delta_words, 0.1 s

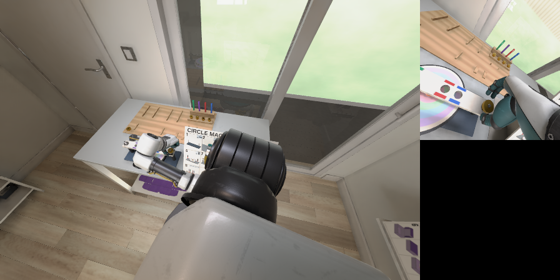R -214 633 412, 0 100 -1, 32 1 95, 42, tips 15 18 125, 24 75 126, 6 75 125, -10 40 66, -22 39 59. Base. Head -67 53. Camera 1549, 0 80 60, 100 0 0

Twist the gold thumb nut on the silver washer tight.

R right 0 ccw 24 tipleft 1 close 1t500500500i500500500m500500500r500500500l500500500 B500500500 E500500
